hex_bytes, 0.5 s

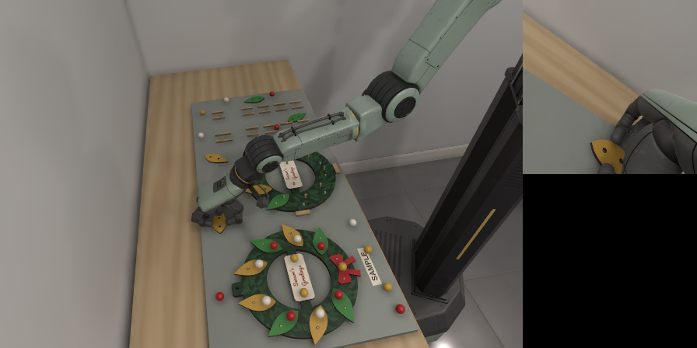R -136 763 547, -2 100 0, -100 -2 -9, 18, tips 22 30 129, 23 81 130, 8 53 79, -14 49 72. Base. Camera 1636, -2 72 69, 100 3 0

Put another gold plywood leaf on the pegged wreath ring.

7447975BF7FA809646F9D80080080080080080080080D7F48008037EC800800800
